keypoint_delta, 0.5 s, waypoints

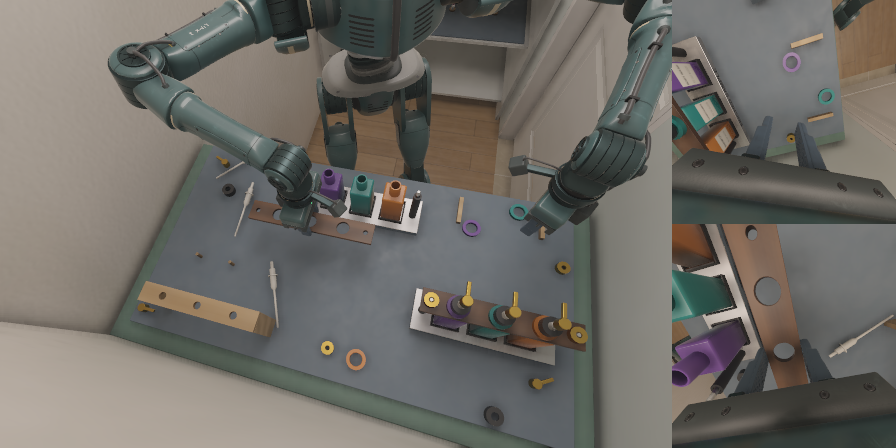R -118 657 296, 1 100 0, -26 0 -96, 45. L 320 602 250, 0 100 0, 70 0 72, 32. Base. Camera 783, -8 91 40, 100 9 0

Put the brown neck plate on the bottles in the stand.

R585424557497499493501499509 L500500500 B500500500
